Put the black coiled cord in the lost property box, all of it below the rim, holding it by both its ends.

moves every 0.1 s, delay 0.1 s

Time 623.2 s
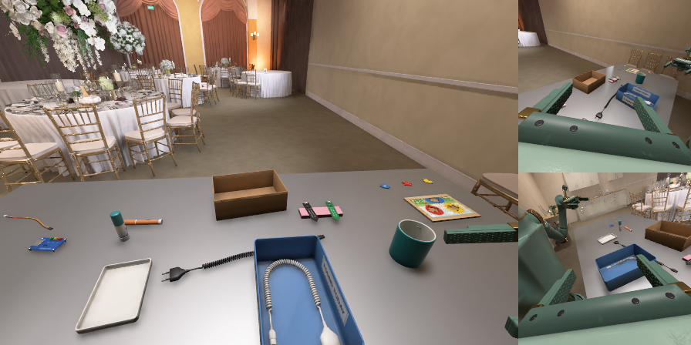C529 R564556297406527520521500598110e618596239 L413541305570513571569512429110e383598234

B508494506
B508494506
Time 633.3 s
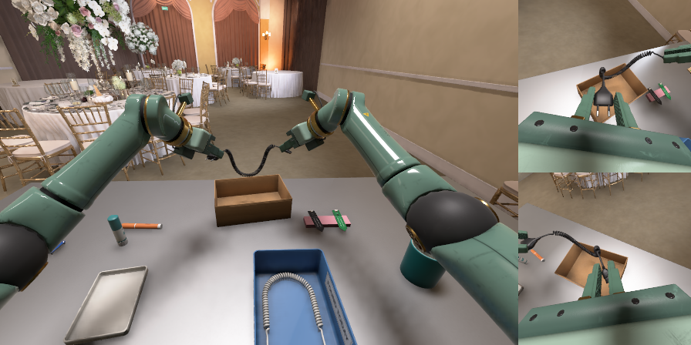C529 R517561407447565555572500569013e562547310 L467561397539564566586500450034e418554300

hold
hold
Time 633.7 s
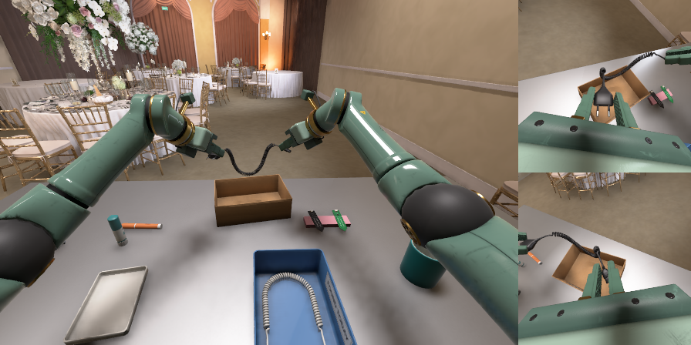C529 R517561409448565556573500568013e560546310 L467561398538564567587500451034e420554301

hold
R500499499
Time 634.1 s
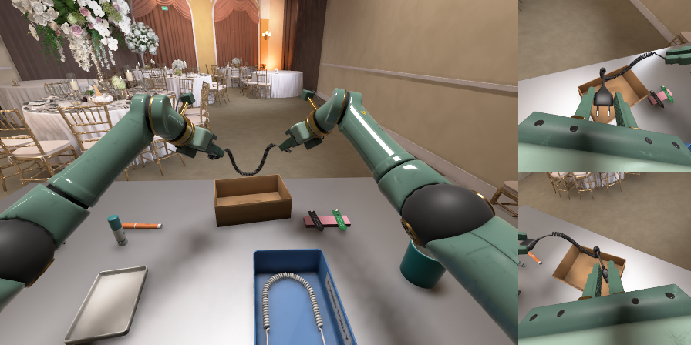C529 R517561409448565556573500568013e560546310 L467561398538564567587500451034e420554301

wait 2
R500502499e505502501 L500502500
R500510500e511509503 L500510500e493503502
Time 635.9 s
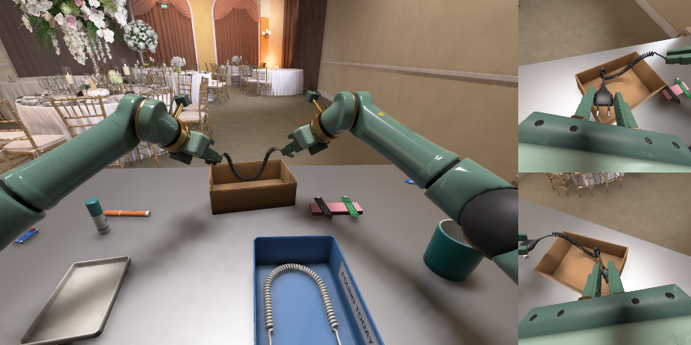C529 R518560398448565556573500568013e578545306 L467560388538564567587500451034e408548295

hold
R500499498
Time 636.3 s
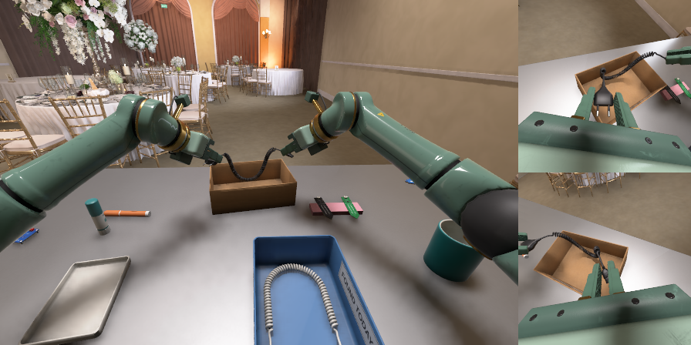C529 R518560398448565556573500568013e578545306 L467560388538564567587500451034e408548295

hold
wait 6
R499505498498499498500 L503506503497498502500
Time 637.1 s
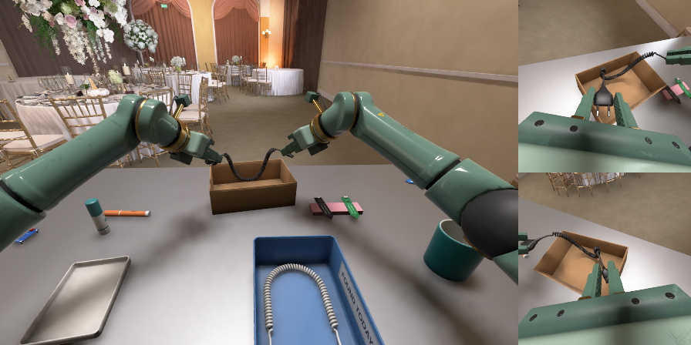C529 R518561398448565556573500568013e578545306 L467560388538564567587500451034e408548295

R497512497496499496500 L506513508493495504500
R494518499495499495500 L510519509490492506500
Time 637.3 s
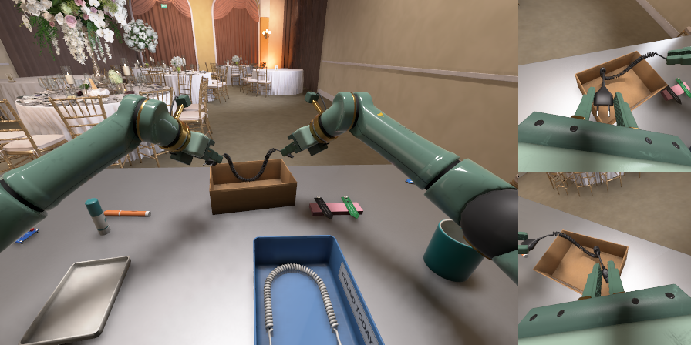C529 R518561398449566555573500568013e578545306 L467561389536566566588499452034e410548296

R491522499494499494500 L512523506489490506500
R489523498493499494500 L512523503488489506500
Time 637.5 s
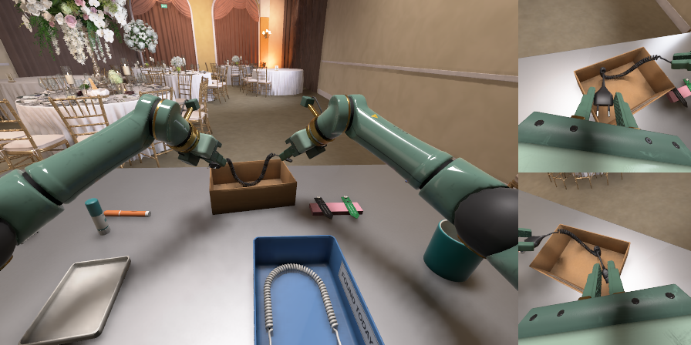C529 R516565398450570552572500569013e575545306 L469565391530572563590499457034e416545298

R488523497494499493500 L513524501488489505500
R488524497495498494500 L513525500490489504500
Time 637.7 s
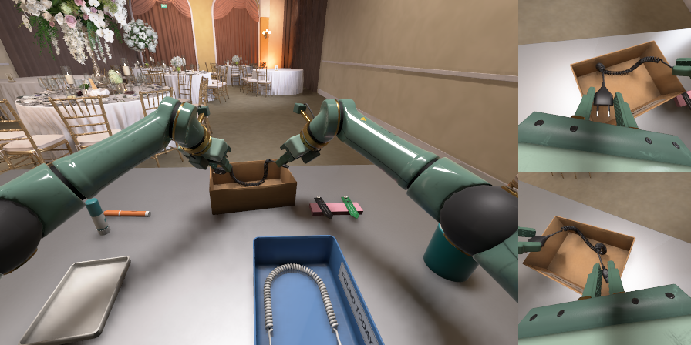C529 R514571397453574548572500570013e570544307 L472571392523578558593499464034e423544300

R488526497495498495500 L512528500492490503500
R489526498496499496500 L509528501494492502500
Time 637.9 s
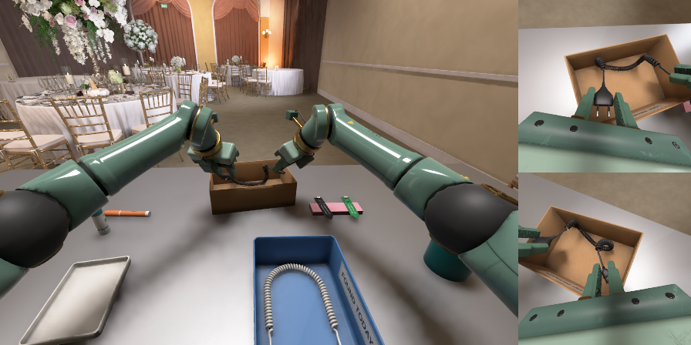C529 R511576397456578544571500571013e565544308 L475576392516583553596500472034e431543301

R491524498498500497500 L507527500496494502500
R493519498499500498500 L506522500498496501500
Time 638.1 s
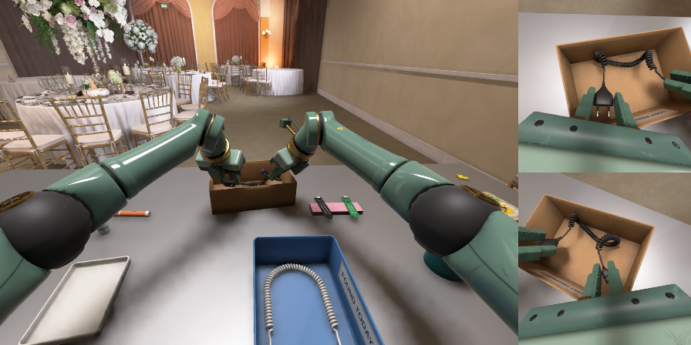C529 R509582396458581541570500572013e560545308 L477583392512586550598500478034e437544302

R495513498499499499500 L504514500499498501500
R497506499 L502507499499499500500
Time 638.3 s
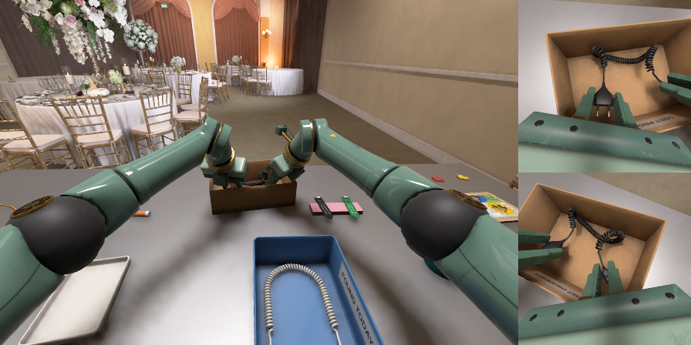C529 R507586396459582540570500572013e558547308 L478588392509587548598500481034e441546302

hold
R500499499
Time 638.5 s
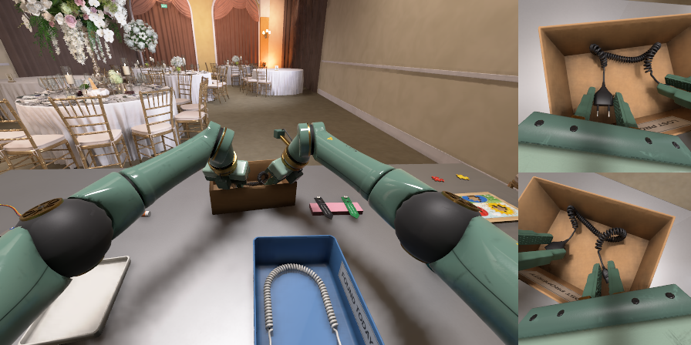C529 R507588396459582539569500572013e557547307 L479589393508587548598501482034e442546302

hold
hold
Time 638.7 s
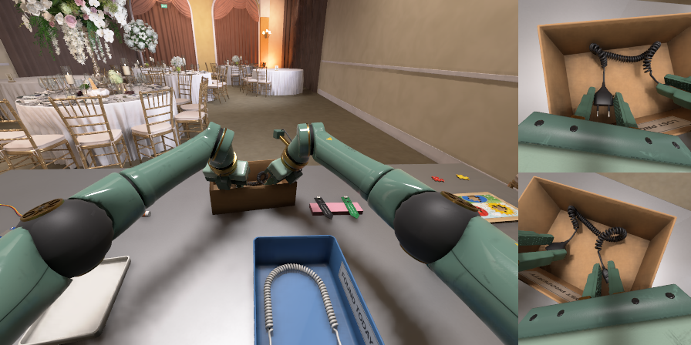C529 R507588396459582539569500572013e557547307 L479590392509588548598500482034e442546302

R500499499500500500513 L500499500500500500512
hold
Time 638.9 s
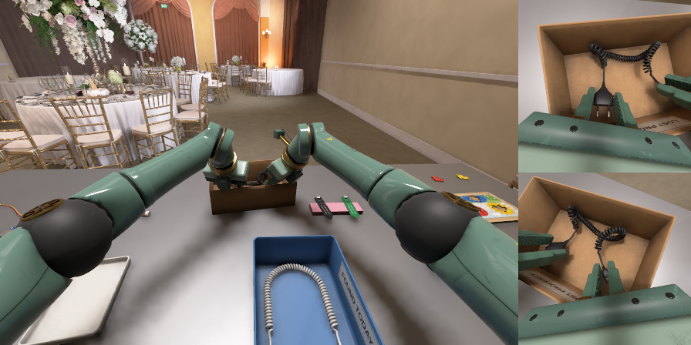C529 R507588396459582539569500572013e557547307 L479590392509588548598500482034e442546302

hold
hold
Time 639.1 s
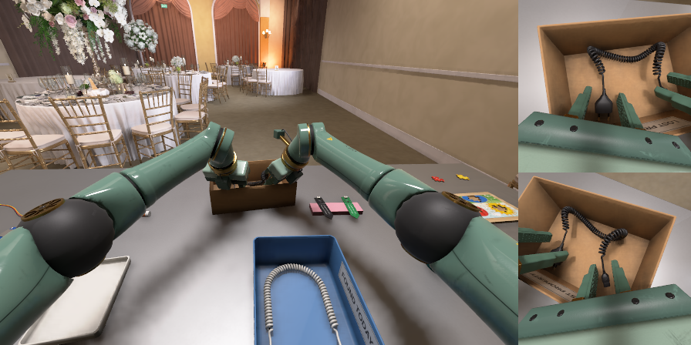C529 R507588396459582539569500572026e557547307 L479590393509588548598500482046e443546302

R500498499 L500497499
R500490499 L499489498501500500500
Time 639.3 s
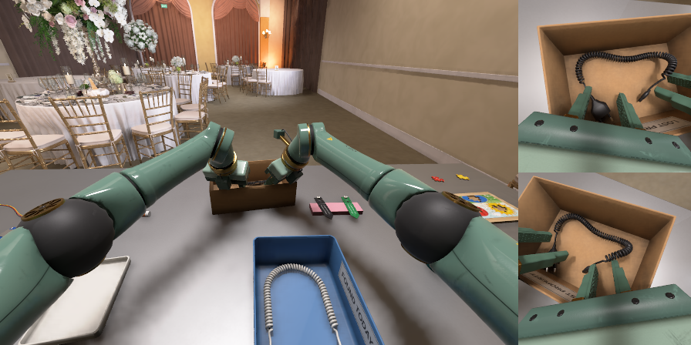C529 R507588396459582539569500572026e557547307 L479590393509588548598500482046e443546302

R501479499501500501503 L498478498503500500500
R502469498503499503500 L497468497504501499503
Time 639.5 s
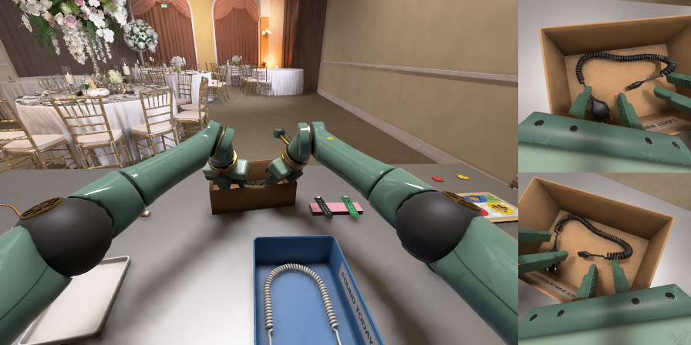C529 R507587396459582539569500572026e557547307 L479588392509587548598500482046e442545302

R505465496503499504505 L497462495505502499506
R510462492504499505500 L494460489507503498500
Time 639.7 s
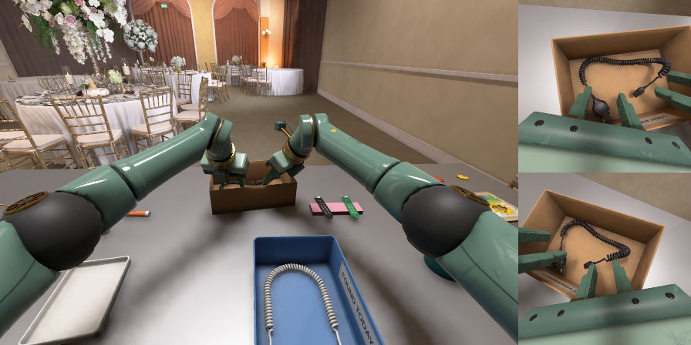C529 R507581396457581541569500572029e560545308 L478582392509586551598500481046e439543302

R513461488505498505509 L491460484509504498509
R518464482505499506500 L488463477510504497500
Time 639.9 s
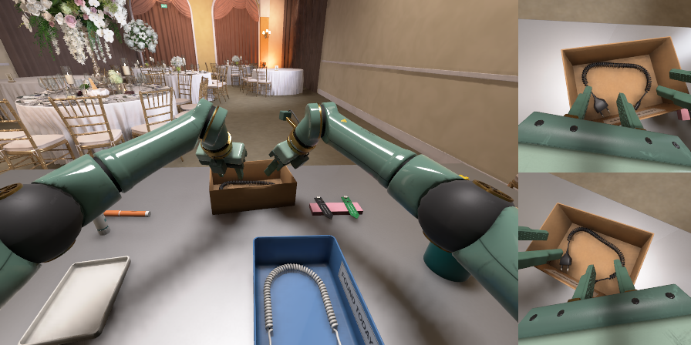C529 R508575395455579542569500573034e566543307 L478575391511584553598500480046e432540301

R522468478505500506508 L487467471511505497511e451502488
R524471475505500507500 L485470468512505497500
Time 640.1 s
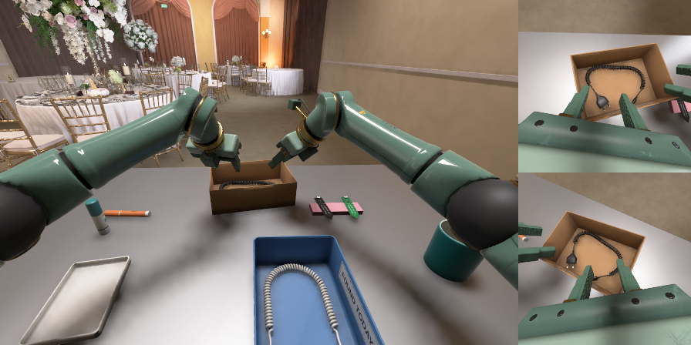C529 R513565391451575546568500573043e575542306 L475565386514578560597500477055e422539299

R524473475505499507504 L485472469511505496500
R520478479504499505500 L488478474509505497500
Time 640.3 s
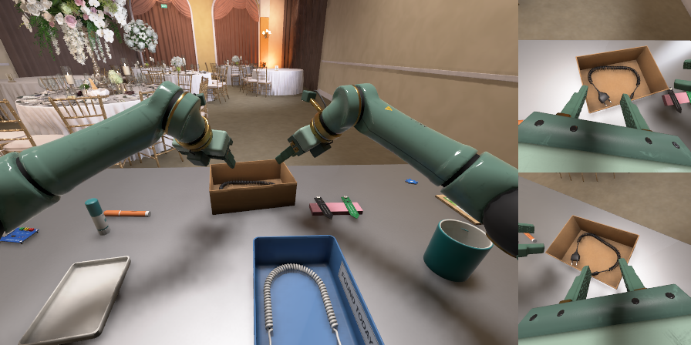C529 R518558386448570549568500573051e586543303 L472559379518572567596501473059e411540296

R514484485503500504500 L491485481507504498500
R507492493 L495492490
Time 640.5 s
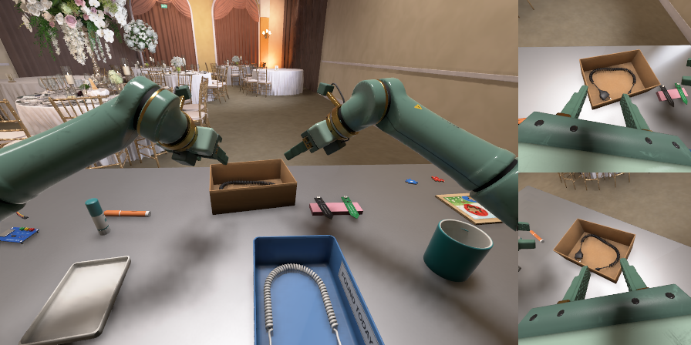C528 R523553382445566551568500573055e593544301 L469553373522567571595500470059e404540293

R503498498
hold
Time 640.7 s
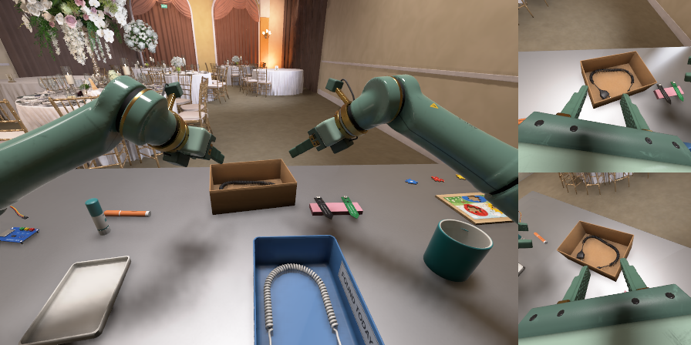C528 R524551380444564552568500573055e596544299 L468552371524564573595501468059e401541291

hold
hold
